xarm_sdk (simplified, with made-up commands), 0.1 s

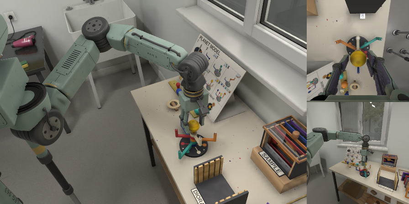R 709 17 130, 0 0 -100, -99 -14 0, 51. Base. Camera 523 -578 801, 7 75 -66, 98 -19 -11
arm.set_servo_cartesian([708.8, 16.5, 129.5, 179.9, 0.1, -81.9])
arm.set_gripper_position(359)
base.move(0.0, 0.0, 0.0)

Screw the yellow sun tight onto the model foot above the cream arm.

arm.set_servo_cartesian([708.9, 16.7, 130.1, 180.1, 0.0, -60.7])
arm.set_gripper_position(231)
base.move(0.0, -0.2, 0.0)
